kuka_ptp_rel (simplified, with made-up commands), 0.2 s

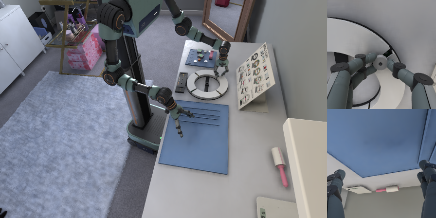R joints -14 10 101 9 -54 -88, 470 -290 137, 55 0 -83, 0 100 0, 126, tips 0 -75 146, 12 74 147, -12 74 147. L joints 19 8 55 8 -74 -167, 495 310 45, 0 0 -100, 95 30 0, 15, tips 0 17 145, 12 -16 146, -12 -15 146. Torso joints 880. Base. Camera 736 -923 1121, -35 54 -77, 89 46 -8

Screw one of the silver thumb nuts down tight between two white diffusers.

L: PTP_REL {A1 0.00, A2 -0.02, A3 -0.01, A4 -0.03, A5 0.01, A6 3.91}
L: GRIP(1.6)
L: SET_thumb({thumb_x 0.0, thumb_y 11.0, thumb_z 4.4})
L: SET_index({index_x 0.0, index_y -6.9, index_z 2.9})
L: SET_middle({middle_x 0.0, middle_y -6.8, middle_z 2.9})
